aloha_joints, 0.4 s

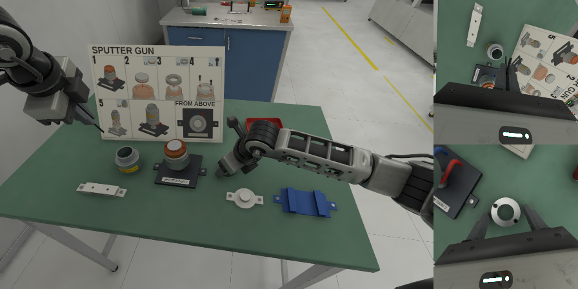R joints 41 40 -62 107 -139 71 30, 462 -127 17, 38 20 -91, 48 -88 1, 74. L joints 86 48 -79 106 -107 85 140, 510 191 220, 37 -3 -93, 92 -12 37, 3. Torso joints 476. Base. Head -12 47. Camera 118 -16 499, 67 -14 -73, -21 -98 0
[1.509, 0.831, -1.380, 1.847, -1.871, 1.488, 2.444, 0.03, 0.708, 0.701, -1.087, 1.869, -2.428, 1.236, 0.526, 0.67, 0.476, 0.000, 0.000, 0.000, -0.208, 0.820]

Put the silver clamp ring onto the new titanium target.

[1.509, 0.831, -1.380, 1.847, -1.871, 1.488, 2.444, 0.00, 0.714, 0.701, -1.084, 1.875, -2.423, 1.245, 0.527, 0.44, 0.476, 0.000, 0.000, 0.000, -0.208, 0.820]
